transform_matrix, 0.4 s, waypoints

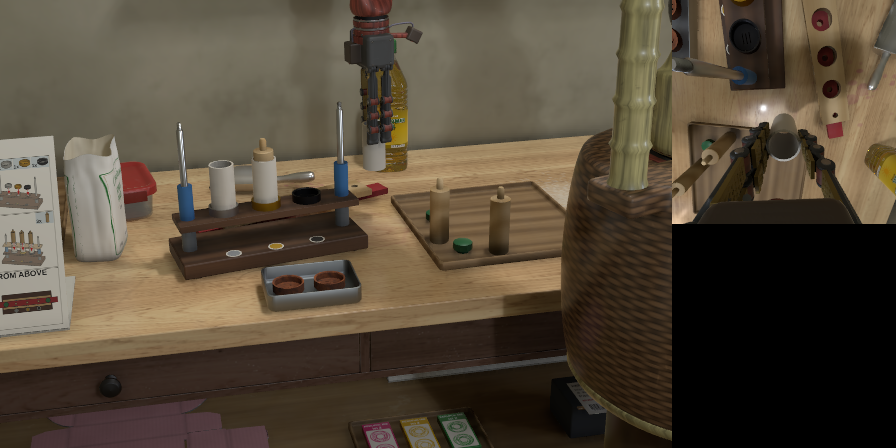R 675 150 181, -1 -1 -100, 99 -12 -1, 40. Camera -885 1019 742, 82 -42 -39, -46 -89 -3
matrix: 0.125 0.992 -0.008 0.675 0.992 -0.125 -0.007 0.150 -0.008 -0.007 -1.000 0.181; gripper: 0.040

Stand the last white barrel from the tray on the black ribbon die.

matrix: 0.124 0.992 -0.007 0.701 0.992 -0.124 0.000 0.243 -0.001 -0.007 -1.000 0.210; gripper: 0.030
